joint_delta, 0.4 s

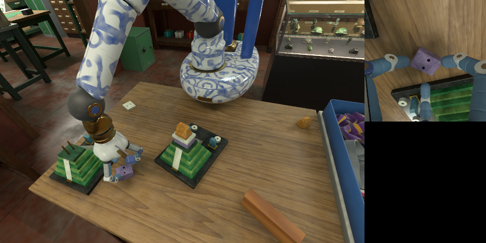R joints 12 52 -3 84 4 44 29, 580 -129 847, 0 1 -100, 69 -72 -1, 56, tips 0 -36 138, 31 18 138, -31 18 138. Torso joints 571. Base. Camera 777 189 1318, -65 -31 -69, -37 93 -7

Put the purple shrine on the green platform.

R502528501496502476498501t500501500i500500500m500500500 B500500500
